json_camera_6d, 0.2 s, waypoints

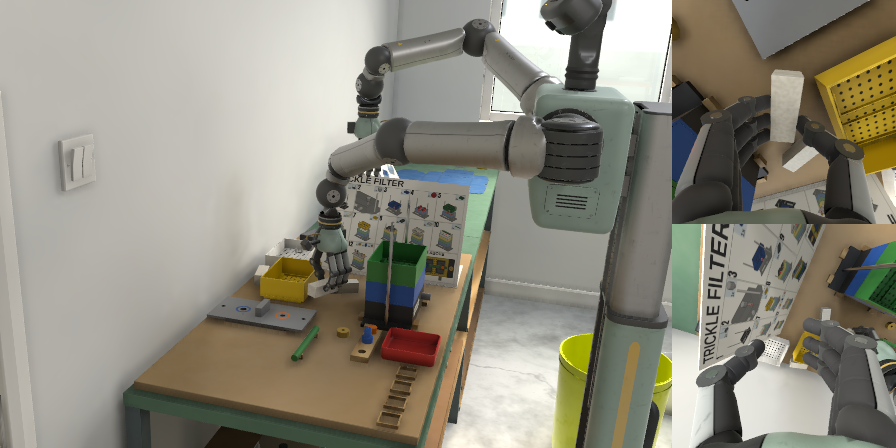R 85 -157 1927, -3 95 30, 18 30 -94, 44, tips 0 -32 145, 23 30 147, 0 30 147, -23 30 147. L -22 147 1753, -5 96 28, -69 -23 69, 24, tips 0 21 144, 23 -21 146, 0 -21 146, -23 -20 146. Base. Camera 739, 4 -96 -29
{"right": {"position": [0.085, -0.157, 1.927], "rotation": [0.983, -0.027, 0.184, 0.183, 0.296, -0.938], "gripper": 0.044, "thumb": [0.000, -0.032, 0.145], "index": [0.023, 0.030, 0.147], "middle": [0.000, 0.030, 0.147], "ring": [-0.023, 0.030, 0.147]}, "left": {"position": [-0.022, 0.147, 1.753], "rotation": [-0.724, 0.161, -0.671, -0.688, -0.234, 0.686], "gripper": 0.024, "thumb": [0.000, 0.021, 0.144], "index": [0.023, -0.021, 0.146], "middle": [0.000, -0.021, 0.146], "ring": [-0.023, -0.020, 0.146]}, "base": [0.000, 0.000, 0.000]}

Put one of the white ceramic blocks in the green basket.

{"right": {"position": [0.085, -0.157, 1.927], "rotation": [0.984, -0.024, 0.176, 0.175, 0.296, -0.939], "gripper": 0.044, "thumb": [0.000, -0.031, 0.145], "index": [0.023, 0.030, 0.147], "middle": [0.000, 0.030, 0.147], "ring": [-0.023, 0.030, 0.147]}, "left": {"position": [-0.017, 0.095, 1.736], "rotation": [-0.488, 0.192, -0.852, -0.871, -0.174, 0.460], "gripper": 0.009, "thumb": [0.000, -0.006, 0.131], "index": [0.023, -0.004, 0.140], "middle": [0.000, -0.004, 0.140], "ring": [-0.023, -0.004, 0.140]}, "base": [0.000, 0.000, 0.000]}
